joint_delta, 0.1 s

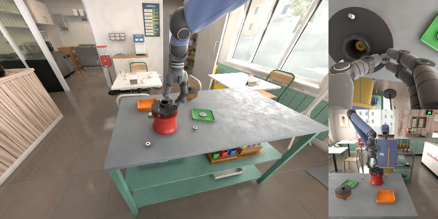R joints 153 21 -143 117 -45 41 -103, 655 -137 1027, 0 0 -100, 16 -99 0, 9, tips 0 -16 176, 15 15 178, -15 16 177. Torso joints 502. Camera 142 -15 1336, 82 -10 -57, -12 -99 0

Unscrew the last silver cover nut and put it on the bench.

R513487476504532504291491t500502499i500497499m500499500
